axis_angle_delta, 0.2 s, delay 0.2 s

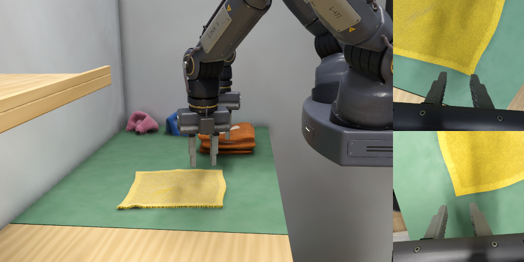R 408 -24 890, 0 9 -100, 100 -7 0, 35. L 430 202 890, 2 -7 -100, -95 -30 0, 36. Base. Camera 332 1102 1192, 12 -96 -25, -99 -12 -2

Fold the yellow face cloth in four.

right position: -0.7 0.4 -0.3; rotation: -0.17 0.08 0.98 3.0
left position: -2.3 -0.1 -0.3; rotation: -0.05 0.02 -1.00 12.4
base: 0.0 0.0 0.0
